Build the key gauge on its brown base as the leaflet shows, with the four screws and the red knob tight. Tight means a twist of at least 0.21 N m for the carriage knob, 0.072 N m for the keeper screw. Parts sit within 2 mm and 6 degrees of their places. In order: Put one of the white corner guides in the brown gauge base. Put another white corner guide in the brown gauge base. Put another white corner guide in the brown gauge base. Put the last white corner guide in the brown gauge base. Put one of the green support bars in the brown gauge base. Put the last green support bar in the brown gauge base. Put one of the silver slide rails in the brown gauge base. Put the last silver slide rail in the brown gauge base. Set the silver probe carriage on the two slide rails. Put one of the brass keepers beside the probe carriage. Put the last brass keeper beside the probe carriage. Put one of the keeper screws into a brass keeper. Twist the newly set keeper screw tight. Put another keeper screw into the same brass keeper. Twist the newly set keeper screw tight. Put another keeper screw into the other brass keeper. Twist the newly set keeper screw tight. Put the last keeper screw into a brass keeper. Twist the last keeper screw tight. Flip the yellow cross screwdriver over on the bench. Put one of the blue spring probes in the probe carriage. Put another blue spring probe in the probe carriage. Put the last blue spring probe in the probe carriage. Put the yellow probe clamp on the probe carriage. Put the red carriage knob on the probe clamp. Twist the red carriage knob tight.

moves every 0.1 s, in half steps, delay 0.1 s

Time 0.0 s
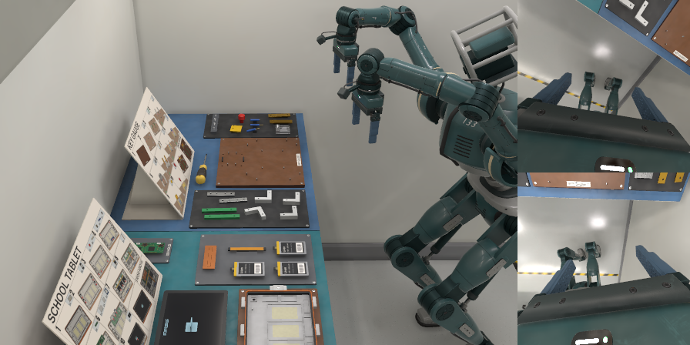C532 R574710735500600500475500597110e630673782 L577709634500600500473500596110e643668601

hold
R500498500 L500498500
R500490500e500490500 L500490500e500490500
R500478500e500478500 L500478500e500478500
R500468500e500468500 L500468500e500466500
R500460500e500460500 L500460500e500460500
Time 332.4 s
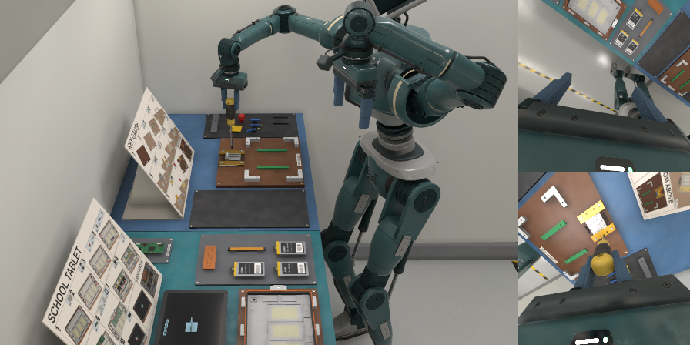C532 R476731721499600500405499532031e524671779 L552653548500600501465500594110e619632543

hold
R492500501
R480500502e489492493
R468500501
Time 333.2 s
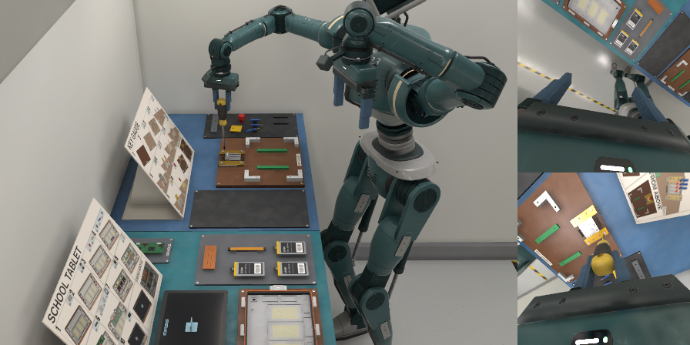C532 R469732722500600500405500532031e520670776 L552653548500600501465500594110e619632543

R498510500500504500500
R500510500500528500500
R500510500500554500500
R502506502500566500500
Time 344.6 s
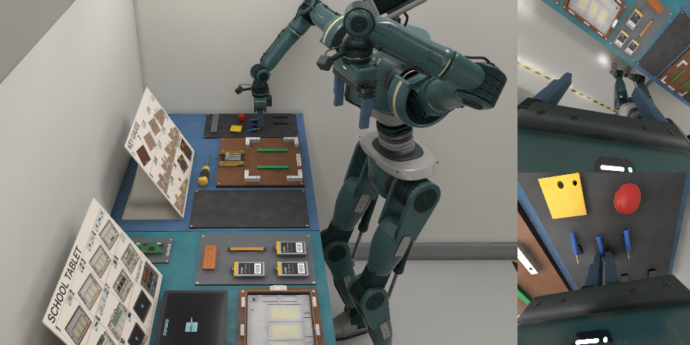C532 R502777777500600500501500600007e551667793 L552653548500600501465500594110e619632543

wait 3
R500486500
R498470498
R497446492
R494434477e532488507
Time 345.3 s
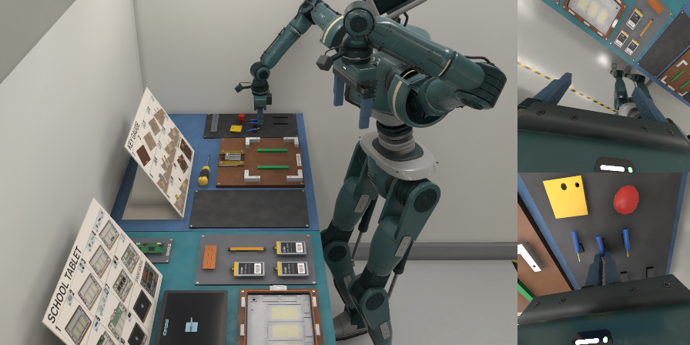C532 R501774777500600500501500600007e552666793 L552653548500600501465500594110e619632543

R485450444e508502503
R474476411
R469494393
R468500389
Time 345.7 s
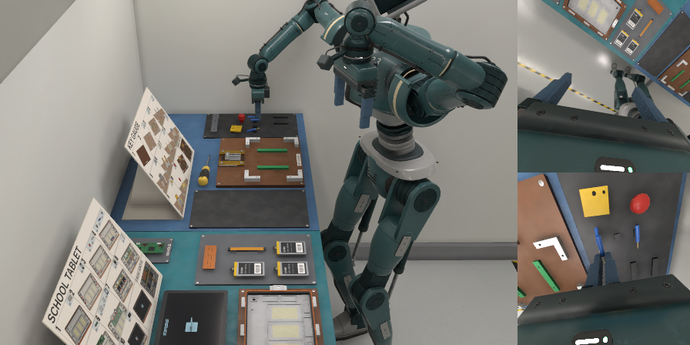C532 R498764766500600500501500600007e554666793 L553653548500600501465500594110e619631543

R470500391
R470500391
R471500393
R470502391
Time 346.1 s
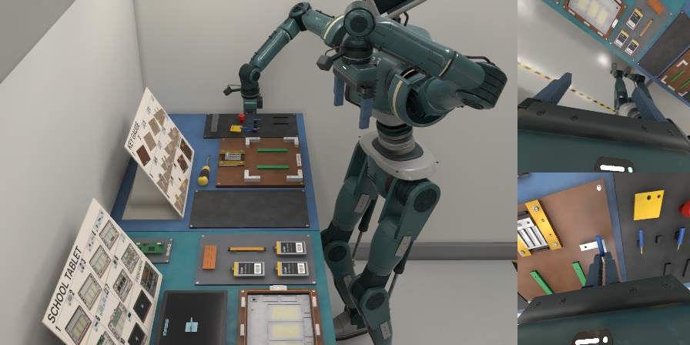C532 R492763743500600500501500600007e539672788 L552653548500600501465500594110e619632543

R469502393498498502500
R471506397
R480522426e444522451
R490538457
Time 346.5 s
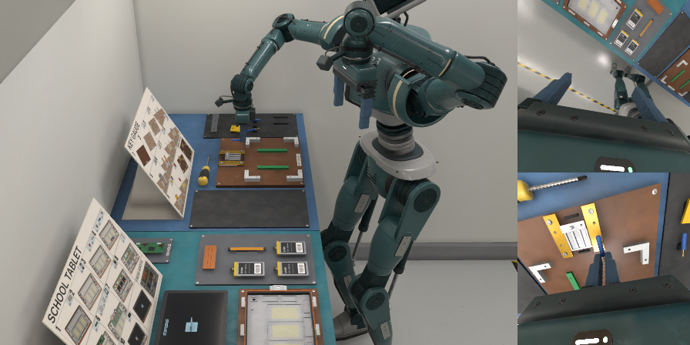C532 R485764721500600500500500600007e524680778 L552653548500600501465500594110e619632543

R495534484
R498522496
R500510500
hold
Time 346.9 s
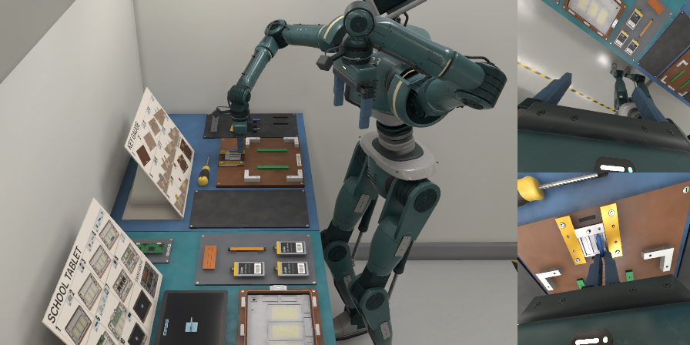C532 R484770715500600500500500600007e519682773 L552653548500600501465500594110e619632543

hold
R500500502
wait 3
R502506500500502498500
R504510502500504498500
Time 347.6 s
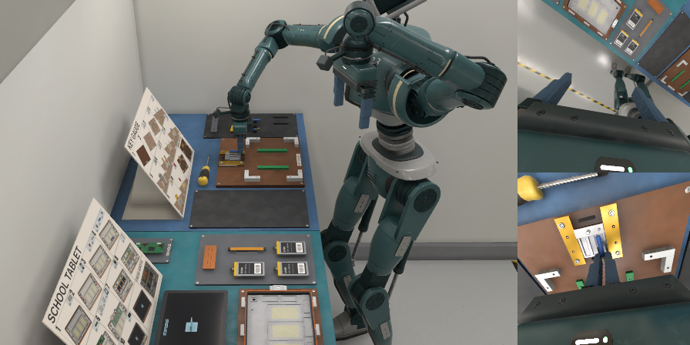C532 R484771715499600500500500600007e519683773 L552653548500600501465500594110e619632543

R502510502
R500508502
R498506500
R496504498
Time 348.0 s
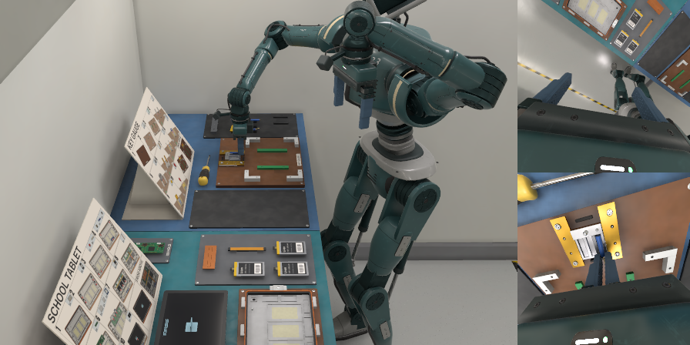C532 R484773715500600500502500600007e519683772 L552653548500600501465500594110e619632543

R496504498
R498506500
hold
hold
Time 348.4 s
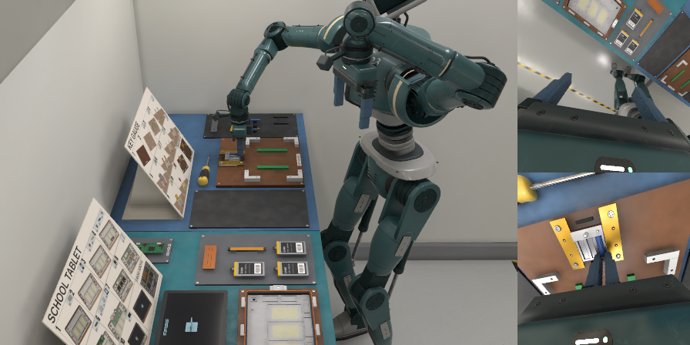C532 R484774715500600500502500600007e518684772 L553653548500600501465500594110e619632543

hold
R500504500500500500510
R500504500500500500505
hold
hold
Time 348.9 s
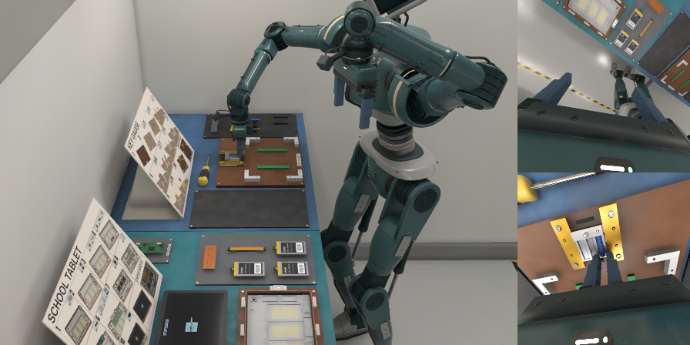C532 R484774715500600500502500600012e518684772 L553653548500600501465499594110e619632543

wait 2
R500492502
R500476504500500500508
R503456514500502498500
R507448533501502494500
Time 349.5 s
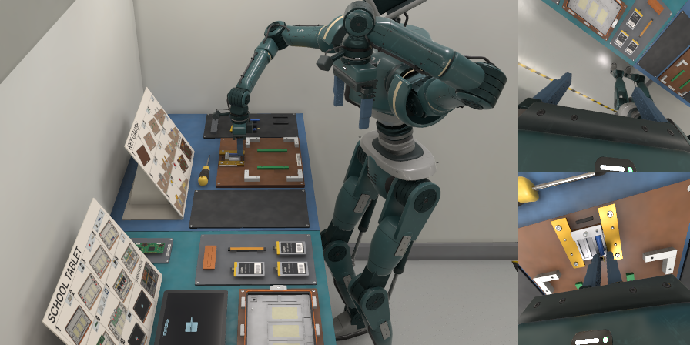C532 R483772715500600500502500600015e519683773 L552653548500600501465500594110e619632543

R514464564499502488500
R520486590500504482500
R525498607500506480500
R525500605500504480500
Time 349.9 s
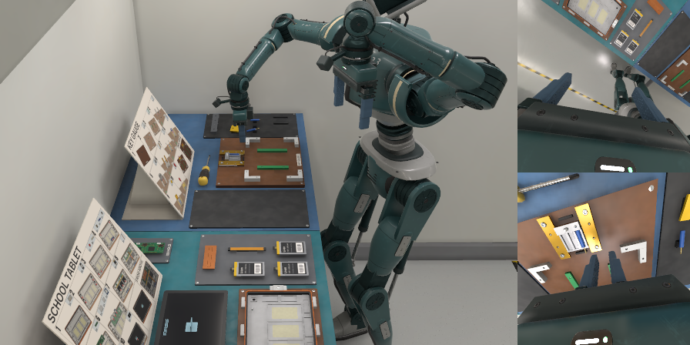C532 R486764728508600499504500600020e526678780 L552653548500600501465499594110e619632543

R525498603500504480500
R523498604500504480500
R523500604500506480500
R523502598500506480500
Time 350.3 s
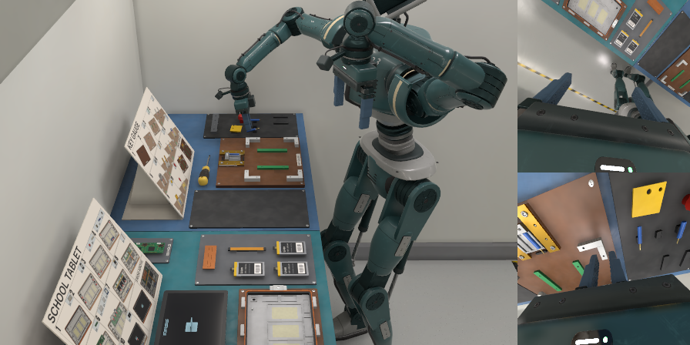C532 R492764750522597498507501600020e535674786 L552653548500600501465499594110e619632543

R518514574499504486500
R510526547501500492500
R504526522500500496500
R501518506
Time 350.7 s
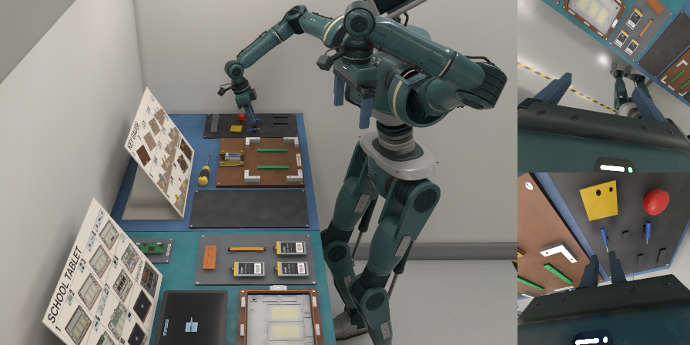C532 R495767766532595496510500600020e537674787 L552653548500600501465500594110e619632543

hold
R500504498
hold
hold
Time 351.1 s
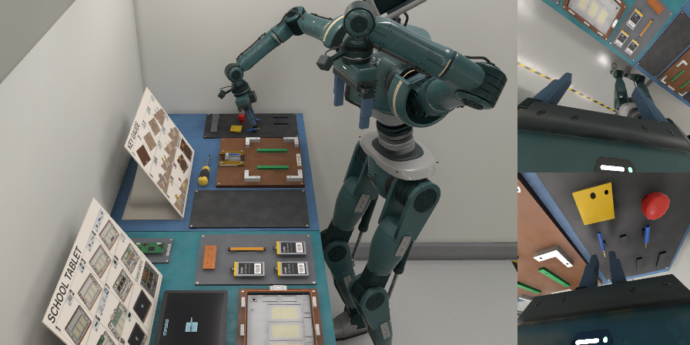C532 R496769767533594496510500599020e536675787 L552653548500600501465500594110e619632543

hold
R504510500
R508520499
R510526499500502500500
R508526499
